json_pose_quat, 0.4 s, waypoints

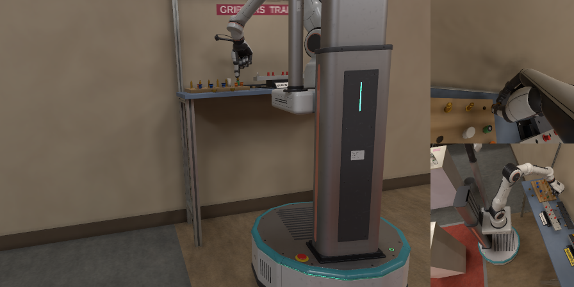R 652 253 938, 4 -1 -100, 93 -36 5, 0, tips 31 52 178, 30 79 176, 8 57 91, -14 53 83, -30 53 78. Base. Camera -1203 552 934, 97 -7 -21, -9 -100 -5
{"arm": {"position": [0.652, 0.253, 0.938], "rotation": [0.018, 0.824, 0.567, 0.014], "gripper": 0.000, "thumb": [0.031, 0.052, 0.178], "index": [0.030, 0.079, 0.176], "middle": [0.008, 0.057, 0.091], "ring": [-0.014, 0.053, 0.083], "little": [-0.030, 0.053, 0.078]}, "base": [0.000, 0.000, 0.000]}

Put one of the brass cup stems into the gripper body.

{"arm": {"position": [0.614, 0.118, 0.978], "rotation": [0.016, 0.823, 0.567, 0.015], "thumb": [0.032, 0.071, 0.172], "index": [0.029, 0.063, 0.169], "ring": [-0.014, 0.053, 0.084], "little": [-0.029, 0.053, 0.078]}}
